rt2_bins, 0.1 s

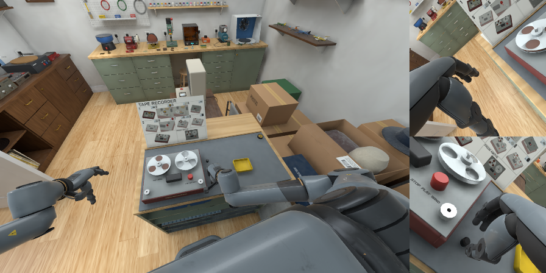R 403 -168 66, 0 0 -100, 100 -2 0, 37, tips 17 19 124, 26 73 124, 6 72 124, -13 41 63. L 480 319 189, 0 0 -100, -98 20 0, 96, tips 17 13 122, 29 -106 123, 6 -107 125, -18 -107 121. Base. Head -19 49. Camera 124 -26 753, 62 -22 -75, -33 -94 0

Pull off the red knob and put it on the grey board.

0 130 134 142 128 128 140 162 128 128 128 128 128 128 128 128 128 128 128 128 128 128 128 128 128 128 0 128 128 128 128 128 128 128 128 128 128 128 128 128 128 128 128 128
